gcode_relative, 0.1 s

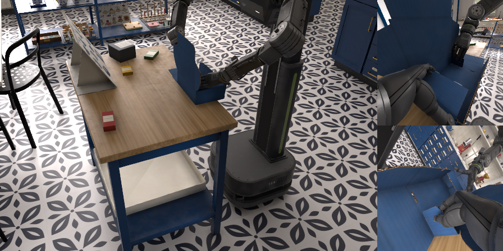R 395 -118 826, 19 12 -97, -27 96 7, 0, tips 14 37 104, 18 47 106, 4 44 104, -11 40 102, -24 41 92. L 346 87 859, -32 -49 -81, -84 53 1, 81, tips 13 30 90, 18 -108 91, 3 -109 92, -9 -111 87, -25 -104 71. Base. Camera 1031 1338 1651, -33 -74 -59, -91 41 0

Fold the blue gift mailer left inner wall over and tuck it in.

T1 G91 G1 X0.0 Y0.0 Z0.0 A0.0 B0.0 C0.0 S0.2
T2 G91 G1 X2.0 Y5.1 Z-1.1 A1.0 B-1.5 C-3.7 S80.6
T2 M100 (thumb) 0.1 -8.3 4.7
T2 M100 (index) -0.5 4.7 2.8
T2 M100 (middle) 0.1 3.1 1.3
T2 M100 (ring) 0.5 0.9 1.2
T2 M100 (little) 0.2 0.5 1.0
